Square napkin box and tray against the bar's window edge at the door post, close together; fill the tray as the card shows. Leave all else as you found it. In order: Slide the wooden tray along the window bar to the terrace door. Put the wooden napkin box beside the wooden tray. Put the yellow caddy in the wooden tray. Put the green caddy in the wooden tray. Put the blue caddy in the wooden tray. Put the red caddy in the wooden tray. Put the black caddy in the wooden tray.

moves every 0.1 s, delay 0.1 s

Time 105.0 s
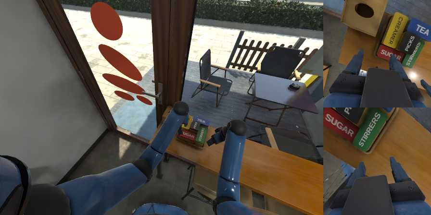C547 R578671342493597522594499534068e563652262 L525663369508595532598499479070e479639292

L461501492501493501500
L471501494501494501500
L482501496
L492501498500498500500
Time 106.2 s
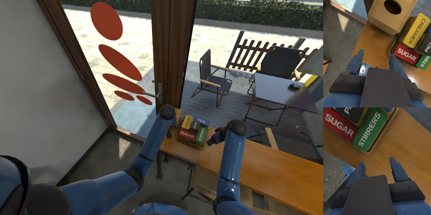C547 R578671342493597522594499534068e563652262 L509663365504594534599500489070e470645285

hold
hold
hold
hold
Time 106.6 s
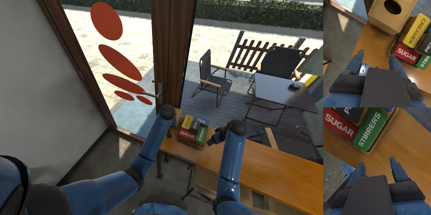C547 R578671342493597522594499534068e562652262 L509663365504594534599500489070e470645285

done
